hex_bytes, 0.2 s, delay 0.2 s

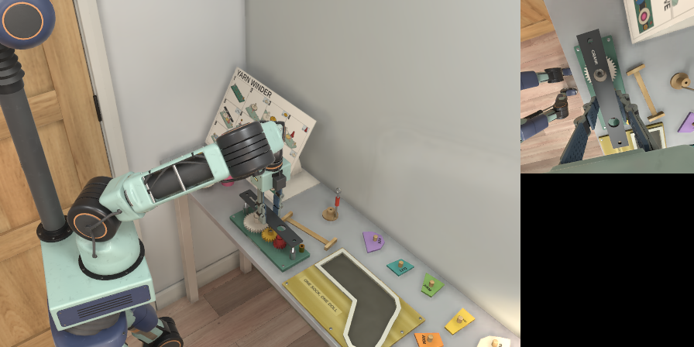R 28 1076 1136, 0 100 1, 82 0 58, 38. Base. Camera 1176, 0 63 77, 100 0 0

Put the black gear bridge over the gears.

806801872800800800C7A800800800
